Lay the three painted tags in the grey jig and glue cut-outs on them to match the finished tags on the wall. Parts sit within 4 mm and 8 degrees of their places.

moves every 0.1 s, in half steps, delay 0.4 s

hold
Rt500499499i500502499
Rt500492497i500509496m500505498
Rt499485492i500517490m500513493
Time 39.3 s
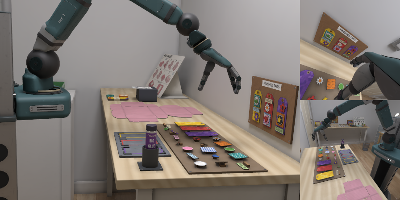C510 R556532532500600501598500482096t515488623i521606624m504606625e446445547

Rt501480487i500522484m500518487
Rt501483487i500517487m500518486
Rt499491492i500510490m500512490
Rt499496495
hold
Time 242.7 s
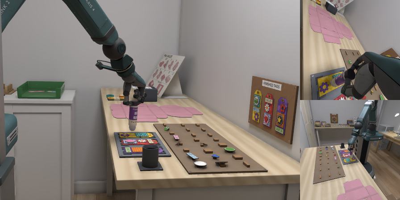C510 R485553548500600500569500572013t517527607i517566608m506545563e420445475

R504526501
R500518500
R500498500
R502482501
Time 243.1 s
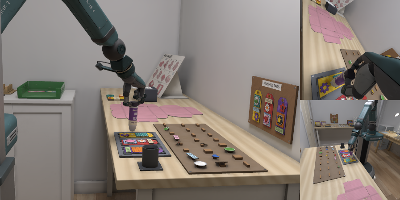C510 R485555548500600500569500572013t517527607i517566608m506545563e420445475

R516478504500502500500
R531482508500504500500
R538498512500504500500
R536512512500504500500
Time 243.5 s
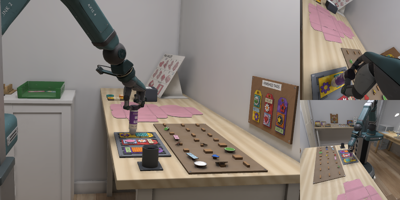C510 R486557548500600500569500572013t517527607i517566608m506545563e422447477

R521520506
R506516500
R500498500
R499482497
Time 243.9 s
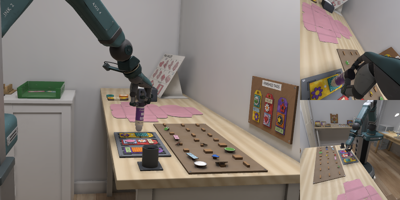C510 R492555550500600500571500570013t517527607i517566608m506545563e424448477

R499478487501502498500
R499484470500504500500
R498492448500508500500
R499498429500510500500
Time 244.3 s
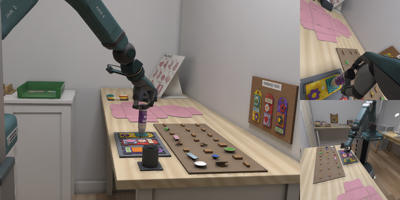C510 R494556551500600500572500570013t517527607i517566608m506545563e426450479

R498500414500512500500
R497500407500514500500
R498500403500516500500
R498500403497516501500
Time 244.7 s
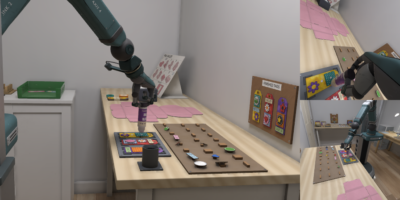C510 R494553542500600501574500567013t517527607i517566608m506545563e424446475

R500500410497516501500
R500502421500514500500
R500508442498510499500
R501514462497506501500
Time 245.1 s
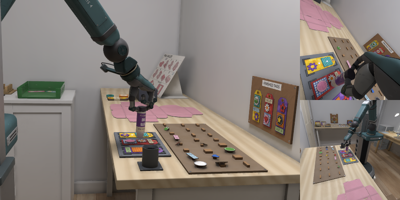C510 R493553522500600501581499558013t517527607i517566608m506545563e419441466

R503520482
R502518494
R501500498
R501482498
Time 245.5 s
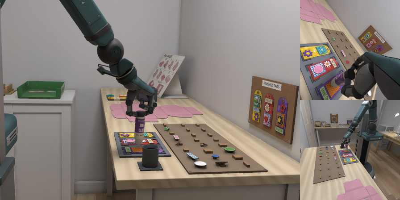C510 R492555508500600501586499551013t517527607i517566608m506545563e416438459

R501476498
R500480500
R500488500
R500494500
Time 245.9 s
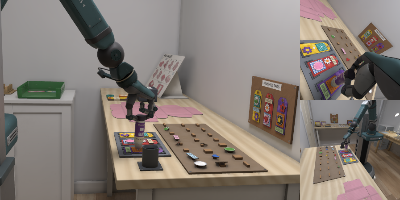C510 R492556507500600500587500550013t517527607i517566608m506545563e418439459

hold
hold
R497500525500496500500
R494500551500490500500
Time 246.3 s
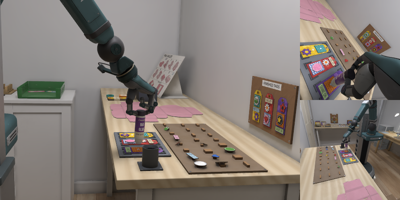C510 R492553506500600500587500550013t517527607i517566608m506545563e415438458

R490502577500484500500
R486502593501482498500
R483502602500480500500
R481502606500480500500
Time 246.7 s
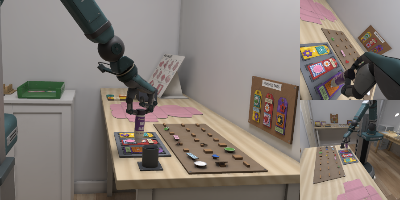C510 R492553510500600500586500552013t517527607i517566608m506545563e415438458

R481502602502482501500
R482504592502484501500
R487510570503488499500
R490520543t501506497i501493497
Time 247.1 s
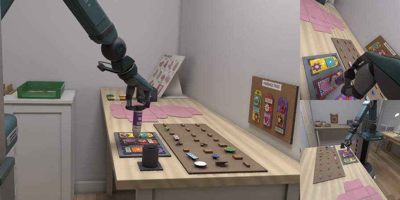C510 R490553530500600500577500564013t517527607i517566608m506545563e418441466

R495522519502498501500
R497516507500498500500
R497498501
R498482499
